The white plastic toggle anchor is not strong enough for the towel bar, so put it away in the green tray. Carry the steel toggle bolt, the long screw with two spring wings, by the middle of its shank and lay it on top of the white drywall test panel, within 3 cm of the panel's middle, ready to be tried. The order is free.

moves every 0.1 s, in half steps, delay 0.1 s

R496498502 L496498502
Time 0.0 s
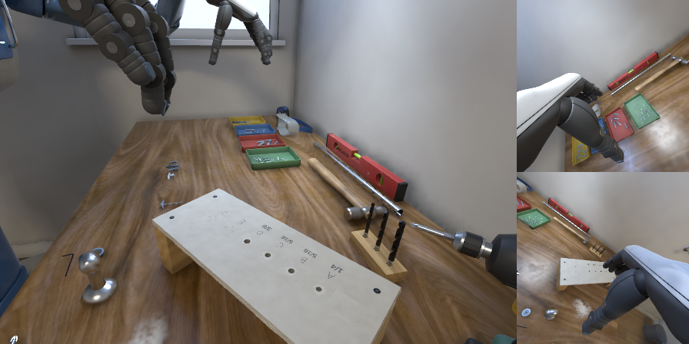C526 R457512312500600500598500521136t521485675i530648677m506649678r482650673l460647646e352506243 L488513465500600500402500479136t521515675i530351677m506351678r482350673l460353646e395493544

Ri499500500m500497500
Ri497500500m500473498r500485502l500497502
R499496502i494500500m501438479r501441491l502469509 L499498502
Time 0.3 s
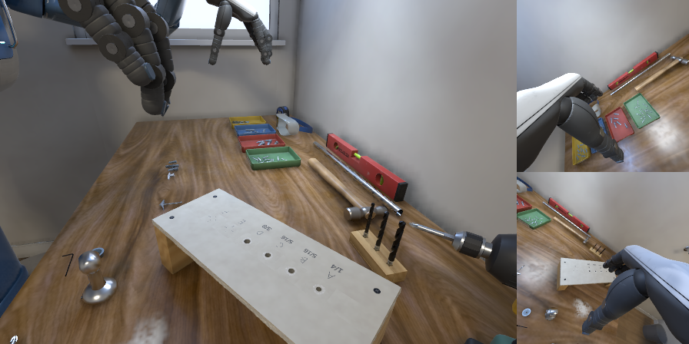C526 R456512312500600500598500521136t521485675i530648677m506649678r482650673l460647646e352506243 L488513465500600500402500479136t521515675i530351677m506351678r482350673l460353646e395493544

Ri493500499m502423446r502416458l509424494
Rm503444439r503429424l511414454
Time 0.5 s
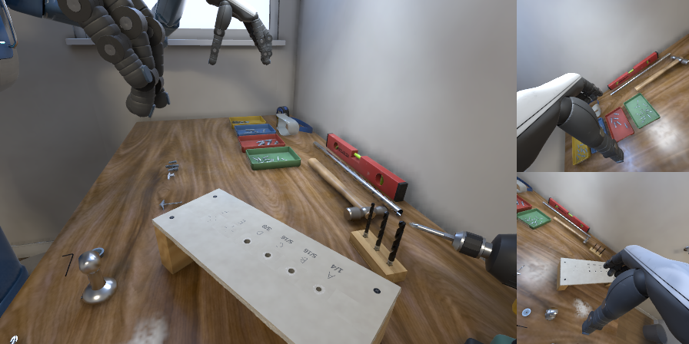C526 R456512312500600500598500521127t521485675i527648677m506617674r482627674l461638650e352506243 L488513465500600501402500479136t521515675i530351677m506351678r482350673l460353646e395493544

Rm502476456r501467433l506445432
Rm501495483r501494465l502484452
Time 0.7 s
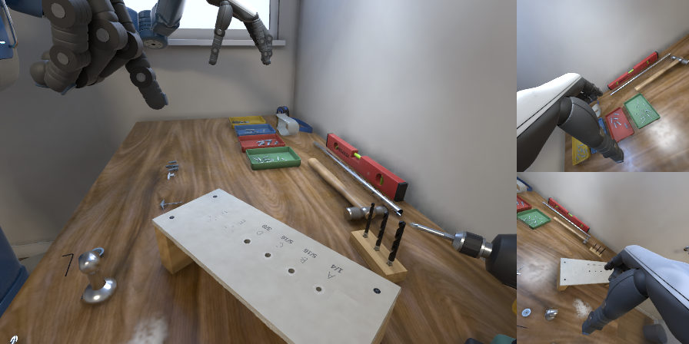C526 R457512312500600500598500521100t521484675i523644678m508567629r484563630l468570639e352506243 L488513465500600501402500479136t521515675i530351677m506351678r482350673l460353646e395493544

Rm500498491l499502479
Rm500500494r501501498l501502495
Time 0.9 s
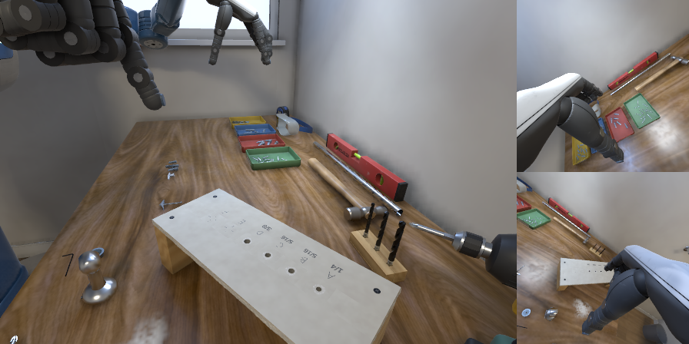C526 R457512312500600500598500521097t521484675i522643678m509562612r485556596l469554592e352506243 L488513465500600501402500479136t521515675i530351677m506351678r482350673l460353646e395493544

Rm500500495l501501496 Li499500500m500502500
Rl501500497 Li497500500m500528498r500515502l500503502
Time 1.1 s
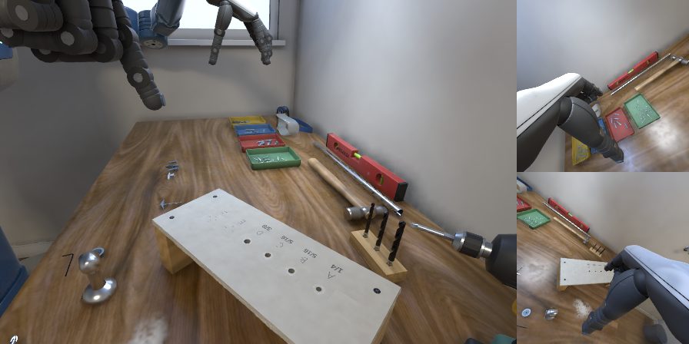C526 R457512312500600500598500521097t521484675i522643678m508561607r485557595l469555587e352506243 L488513465500600501402500479136t521515675i530351677m506351678r482350673l460353646e395493544

Li494500500m500562479r500559491l502532509
Li493500499m502577446r502584458l508576494
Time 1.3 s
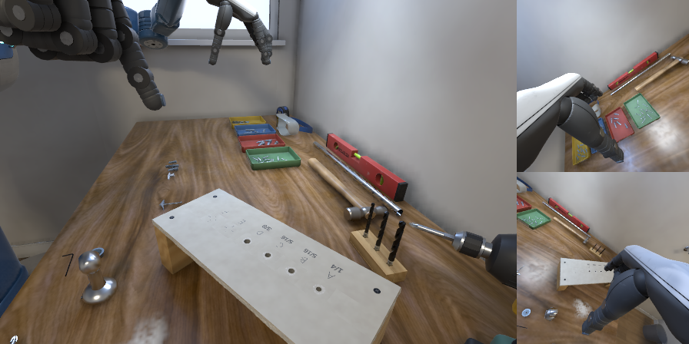C526 R457512312500600500598500521097t521484675i522643678m509562606r486557594l470555586e352506243 L488513465500600501402500479136t521515675i529352677m506358678r482353673l460353646e395493544

Lm503555439r504571424l510586454
Lm503524456r502533434l507554432
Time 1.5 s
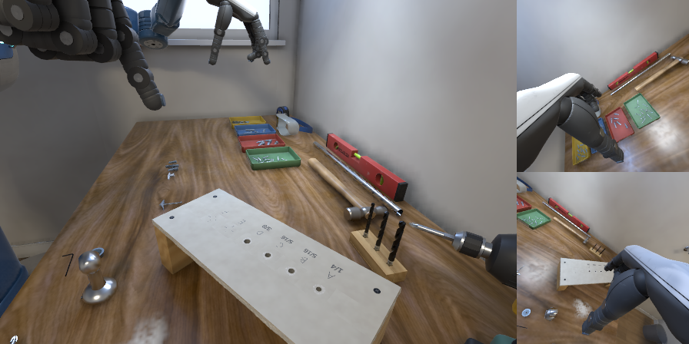C526 R457512312500600500598500521097t521484675i522643678m509562606r486557594l470555585e352506243 L488513465500600501402500479111t521516675i524353677m506415655r483411661l463391655e395493544

Lm501505483r501506464l501514451
Lm500502491l501500482
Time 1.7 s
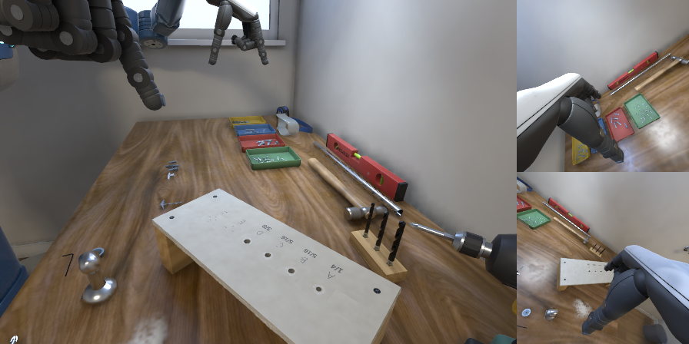C526 R457512312500600500598500521097t521484675i522643678m509562606r486557594l470555585e352506243 L488513465500600501402500479098t521516675i522356678m508437615r485443604l470446607e395493544

Li500499500m500500494l501499493
L493502497t500497501i500502500m500500495r501500499l501500495
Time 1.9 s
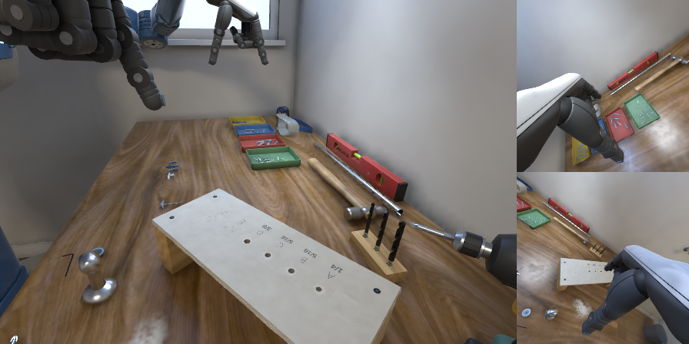C526 R457512312500600500598500521097t521484675i522643678m509562606r486557594l470555585e352506243 L488513465500600501402500479097t521516675i522357678m509438610r485443595l469445589e395493544

L483510489t500493501i500506500
L466524473t500490501i500509500
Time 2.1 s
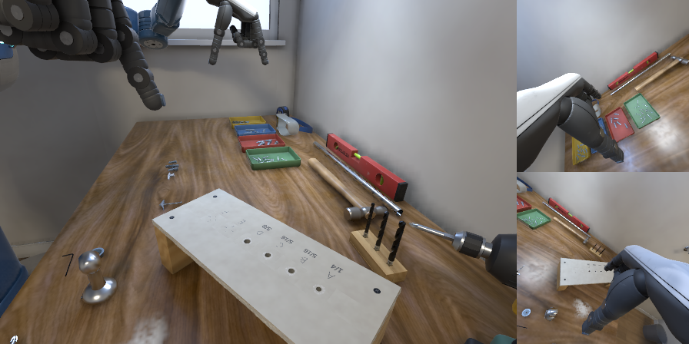C526 R457512312500600500598500521097t521484675i522643678m509562606r486557594l470555585e352506243 L488513464500600500402500479096t522515675i522357678m509438606r486443594l470445585e395493544

L448540453t500489501i500509500
L435552440t499490500i499510500
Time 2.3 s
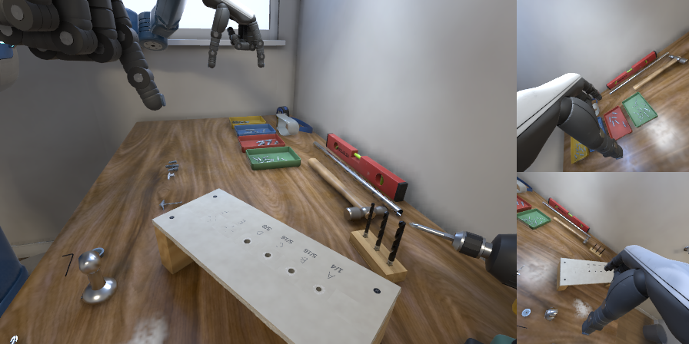C526 R457512312500600500598500521097t521484675i522643678m509562606r486557594l470555585e352506243 L485516462500600500402500478087t522508677i522363678m509438606r486443594l470445585e395495544

L432556438t499490500i499510500
L435556440t500489500i500511500e503538474
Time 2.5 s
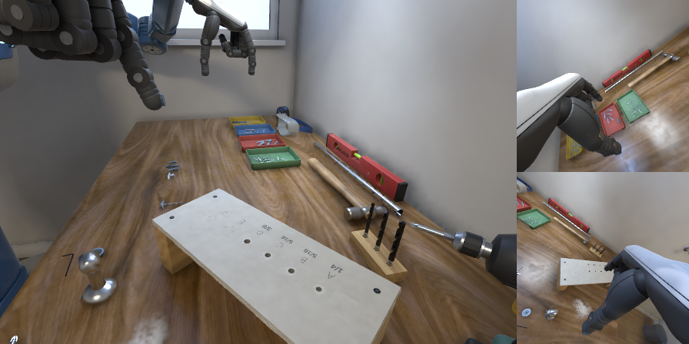C526 R457512312500600500598500521097t521484675i522643678m509562606r486557594l470555585e352506243 L479521456500600500402500478077t521502677i522369678m509438606r486443594l470445585e395499542

L435558440t500489500i500511500e503536474
L437558442499500502500t500489500i500511500e503538471
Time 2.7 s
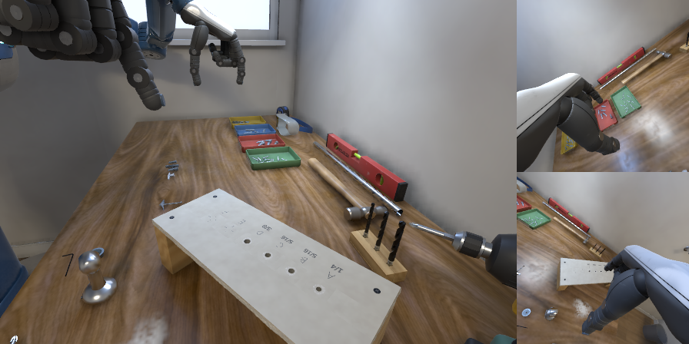C526 R457512312500600500598500521097t521484675i522643678m509562606r486557594l470555585e352506243 L472527449501600501402501478067t521495677i521376678m509438606r486443594l470445585e395503540

L437558442t500490500i500511494e501542467
L437562444t500491499i500510488e499544466
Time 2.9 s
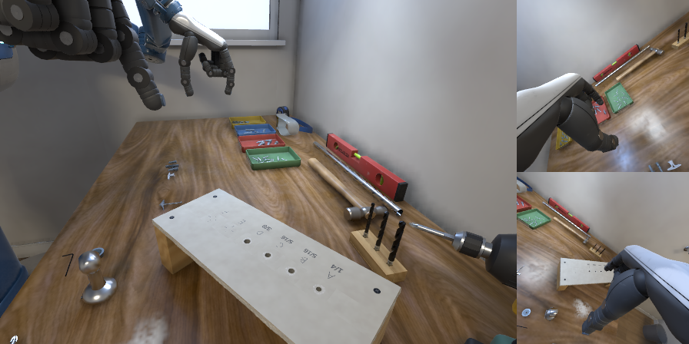C526 R457512312500600500598500521097t521484675i522643678m509562606r486557594l470555585e353506243 L466534443501600500402501478056t521488677i521383678m509438606r486443594l470445585e395507537

L437564444t500491494i501509483e500544464
L440566444t501490486i502509484
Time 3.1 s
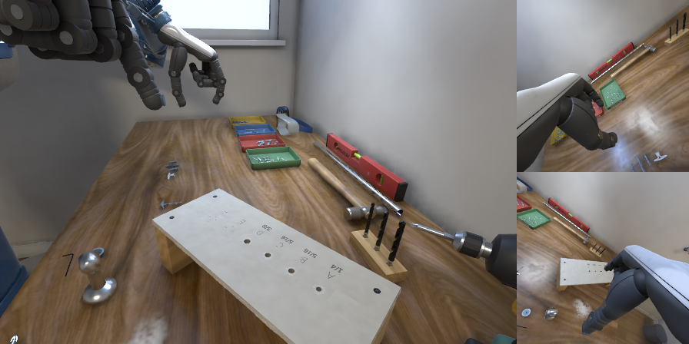C526 R457512312500600500598500521097t521484675i522643678m509562606r486557594l470555585e352506243 L460540437501600500402501478046t521483677i521392672m509438606r486443594l470445585e394512534

L440566447t501491483i502509490
L443570449t500497491i501504496
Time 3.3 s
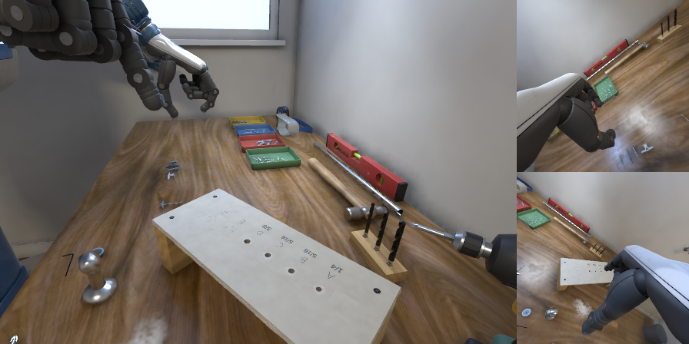C526 R457512312500600500598500521097t521484675i522643678m509562606r486557594l470555585e353506243 L453547431501600500402501478036t522475671i523398660m509438606r486443594l470445585e394517530

L443574452t501497492i501503500
L448578456t501496494i500503500e487544469
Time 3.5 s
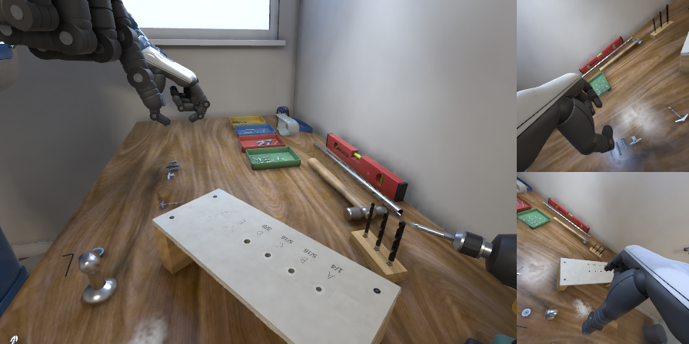C526 R457512312500600500598500521097t521484675i522643678m509562606r486557594l470555585e353506243 L448555425500600500402500478029t522471660i524402656m509438605r486443594l470445585e393522527

L453584463e482542475
L463586473t501496498e478542483
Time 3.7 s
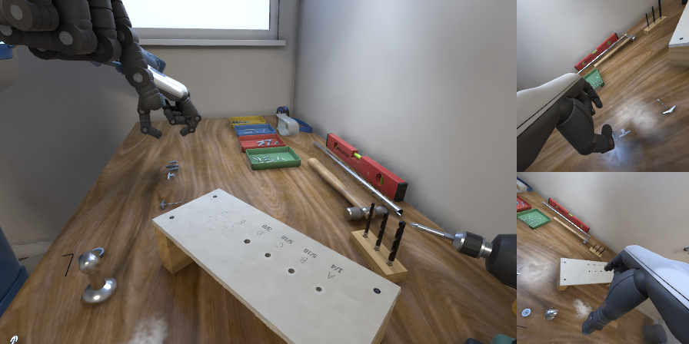C526 R457512312500600500598500521097t521484675i522643678m509562606r486557594l470555585e353506243 L442563420500600500402500478027t523469657i524403657m509438605r486443594l470445585e392527523

L474584484t500497500e473540492
L487574500t500497500e475528503
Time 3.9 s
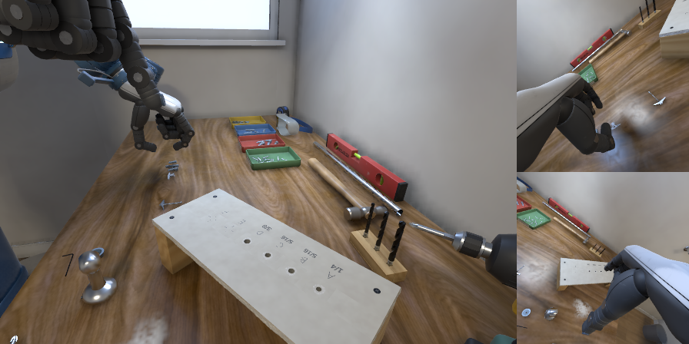C526 R457512312500600500598500521097t521484675i522643678m509562606r486557594l470555585e353506243 L438572417500600501402500479024t523467655i524405656m509438605r486443594l470445585e389531521

L498558509e478518511
L504540514t501496499i501503499m500500499r500499498l500500499e484510513
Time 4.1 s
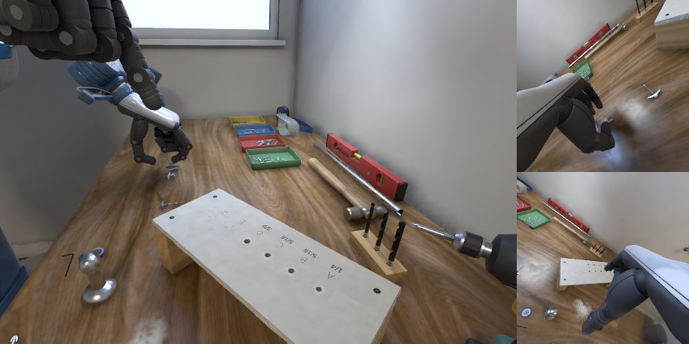C526 R457512312500600500598500521097t521484675i522643678m509562606r486557594l470555585e353506243 L437580416500600501402500479022t523465655i524405656m509438605r486443594l470445585e387534521

L506524512t501498500i500501500m500500501r499500500l501500500e490506510
L504510508t500499500i500502500m501500500
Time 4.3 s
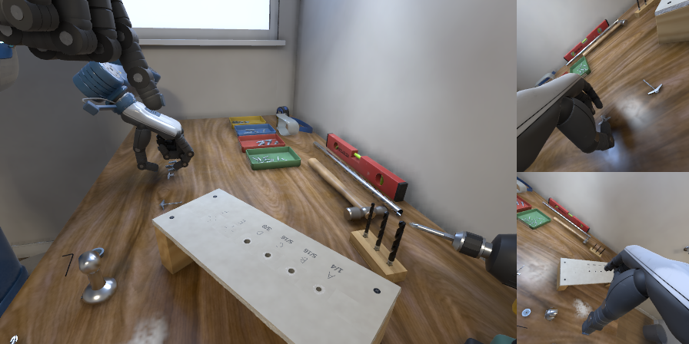C526 R457512312500600500598500521097t521484675i522643678m509562606r486557594l470555585e353506243 L438585418500600501402500479021t523464655i524405656m509438605r486443594l470445584e385536522

Lt500499500i499499500m500500501r500500501
Li500499500
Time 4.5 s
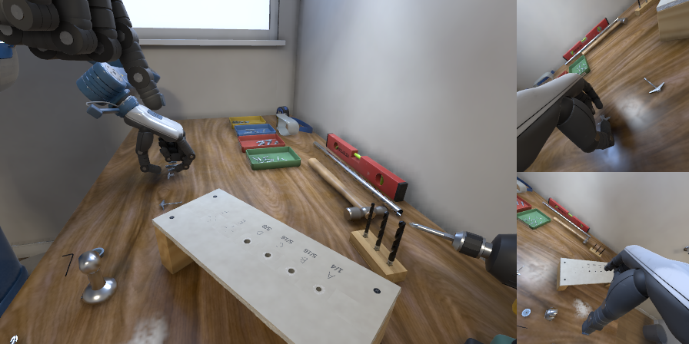C526 R457512312500600500598500521097t521484675i522643678m509562606r486557594l470555585e353506243 L438587418500600500402500479019t524462655i524406656m509438605r486443594l470445584e384536523

hold
hold
hold
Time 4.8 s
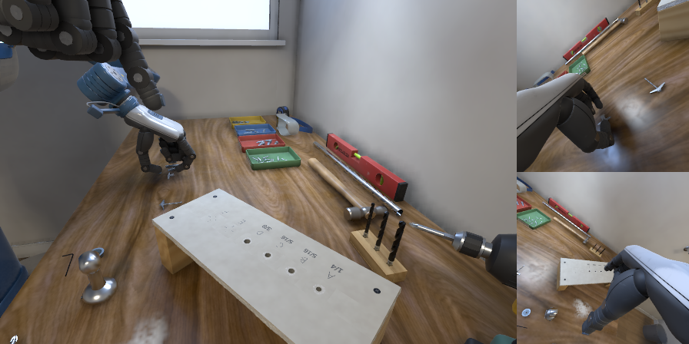C526 R457512312500600500598500521097t521484675i522643678m509562606r486557594l470555585e353506243 L438587419500600500402500478018t524461654i524405656m509438606r486443594l470445585e384536523

Lt500501500
L496496502
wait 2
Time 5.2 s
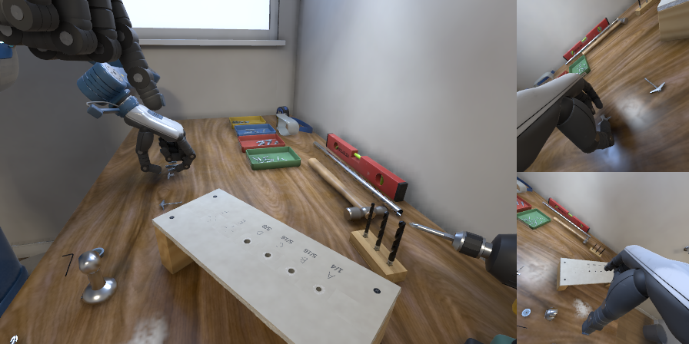C526 R457512312500600500598500521097t521484675i522643678m509562606r486557594l470555585e353506243 L438587419500600500402500479019t524462654i524405656m509438606r486443594l470445585e384536523

hold
L498502503
L496504505
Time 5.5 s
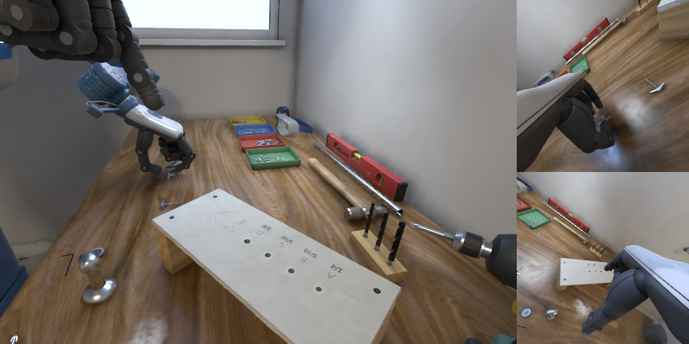C526 R457512312500600500598500521097t521484675i522643678m509562606r486557594l470555585e353506243 L438587419500600500402500478019t524462654i524405656m509438606r486443594l470445585e384536523

L496508505
L496508505
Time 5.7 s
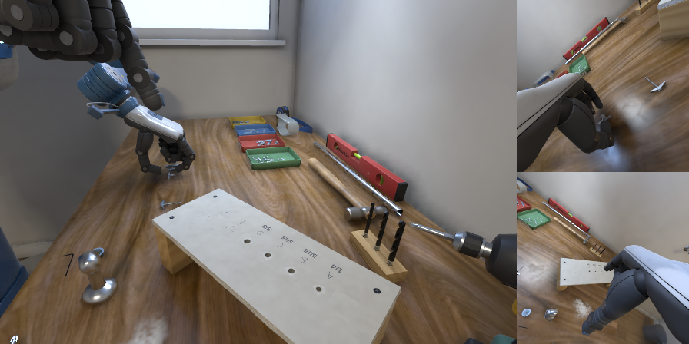C526 R457512312500600500598500521097t521484675i522643678m509562606r486557594l470555585e353506243 L438588419500600500402500478019t524462654i524405656m509438606r486443594l470445585e384536524

L496508505
L501506506
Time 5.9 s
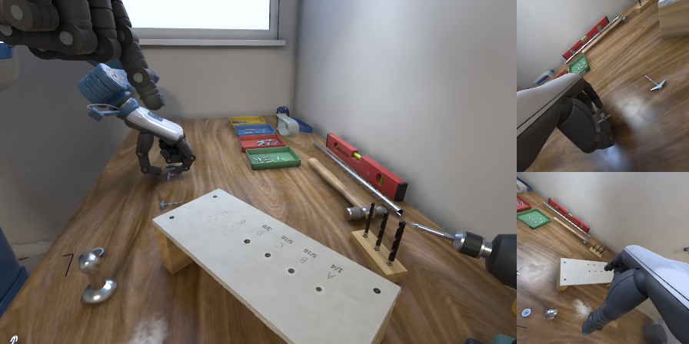C526 R457512312500600500598500521097t521484675i522643678m509562606r486557594l470555585e353506243 L438589420500600500402500478019t524462654i524405656m509438606r486443594l470445585e383537524

L502506507
L502508507
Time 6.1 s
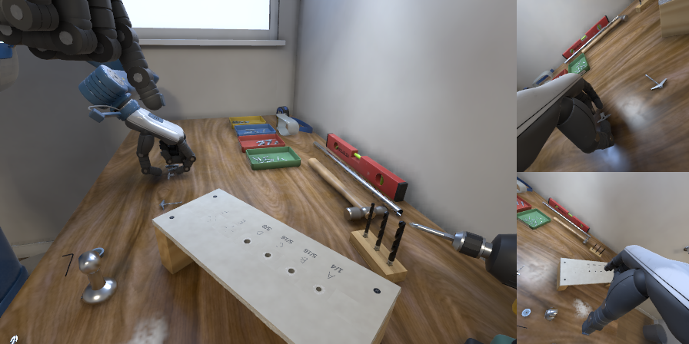C526 R457512312500600500598500521097t521484675i522643678m509562606r486557594l470555585e353506243 L438590420500600500402500479019t524462654i524405656m509438606r486443594l470445585e383537524

L502508507
L502508507
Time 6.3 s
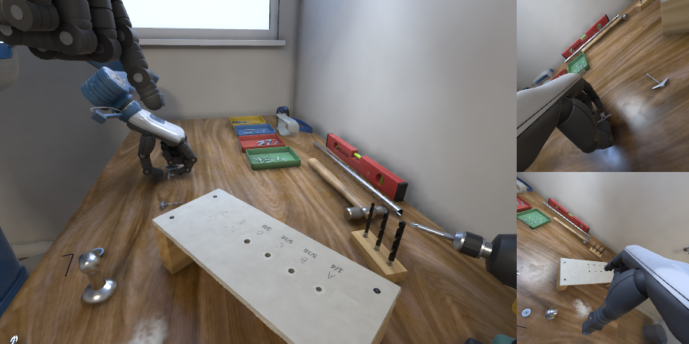C526 R457512312500600500598500521097t521484675i522643678m509562606r486557594l470555585e353506243 L438591421500600500402500478019t524462654i524405656m509438606r486443594l470445585e382537525

L502506507
L502506507
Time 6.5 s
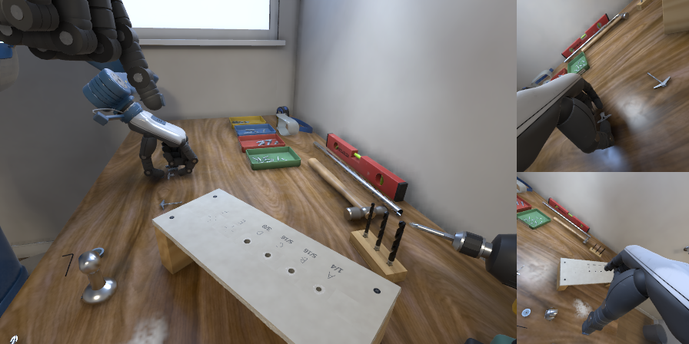C526 R457512312500600500598500521097t521484675i522643678m509562606r486557594l470555585e353506243 L439592421500600500402500478019t524462654i524405656m509438606r486443594l470445585e382537525

L502508507
L497498500
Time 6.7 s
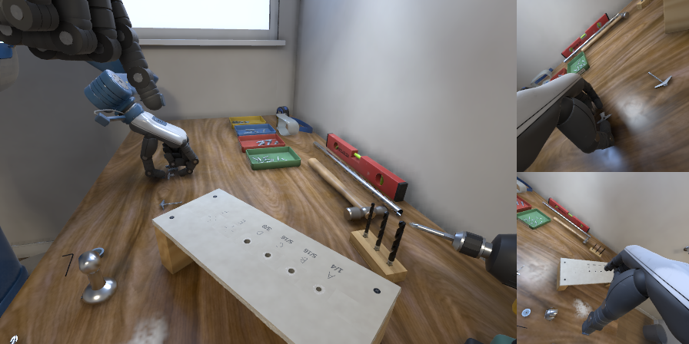C526 R457512312500600500598500521097t521484675i522643678m509562606r486557594l470555585e353506243 L439592422500600500402500479019t524462654i524406656m509438606r486443594l470445585e382537526

hold
hold
